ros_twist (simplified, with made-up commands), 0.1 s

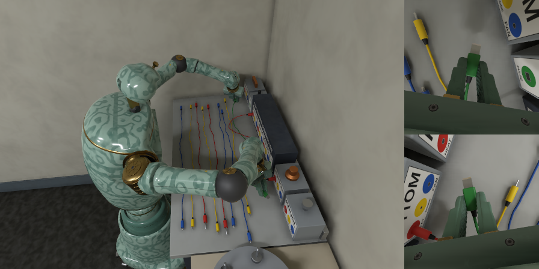R 537 -265 83, 16 -36 -92, -91 -41 0, 15. L 645 401 64, 25 30 -92, 76 -64 0, 15. Base. Camera 217 -813 989, 12 72 -68, 97 -23 -7

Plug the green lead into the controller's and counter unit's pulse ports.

right_twist: {linear: {x: 0.045, y: 0.192, z: 0.008}, angular: {x: 0.01, y: -0.03, z: 1.11}}
right_gripper: {position: 0.000}
left_twist: {linear: {x: 0.011, y: -0.051, z: 0.039}, angular: {x: 0.02, y: 0.00, z: -1.10}}
left_gripper: {position: 0.000}
cmd_vel: {linear: {x: 0.000, y: 0.000}, angular: {z: 0.00}}
